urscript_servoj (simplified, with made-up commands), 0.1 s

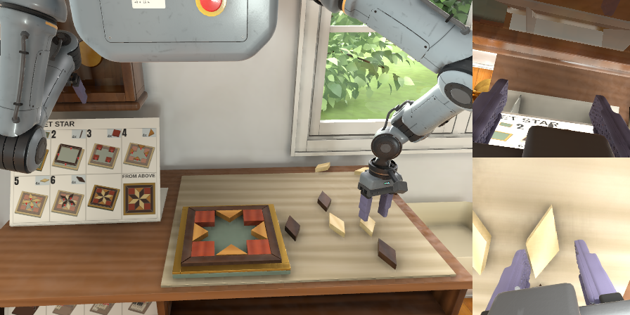R joints -56 40 21 106 -52 -36 44, 104 -479 51, 0 0 -100, 26 -96 0, 52. L joints -18 14 8 144 83 -105 -77, 336 381 323, 56 0 -83, 0 -100 0, 94. Torso joints 566. Base. Camera -678 -65 595, 90 -5 -42, -5 -100 0
right: servoj([-0.9706, 0.7012, 0.3646, 1.8492, -0.9041, -0.6302, 0.7707])
right: rq_move(113)
left: servoj([-0.3099, 0.2521, 0.1361, 2.5081, 1.4567, -1.8377, -1.3359])
left: rq_move(0)
set_torso([0.566])
set_base([0.000, 0.000, 0.0000])

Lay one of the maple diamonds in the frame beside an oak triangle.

right: servoj([-0.9689, 0.6988, 0.3598, 1.8496, -0.9001, -0.6333, 0.7689])
